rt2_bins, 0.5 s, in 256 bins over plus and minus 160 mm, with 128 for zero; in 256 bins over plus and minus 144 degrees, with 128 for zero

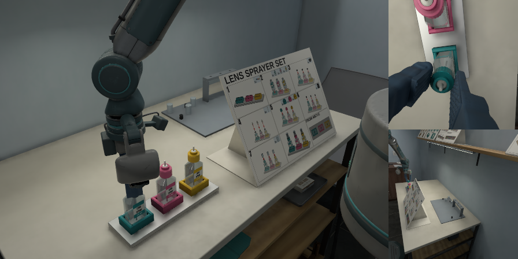R 450 433 115, 0 -1 -100, -90 43 0, 28. Base. Camera 3 714 532, 61 -63 -48, -72 -70 -1

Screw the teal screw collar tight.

0 137 133 128 128 128 74 201 128 128 128
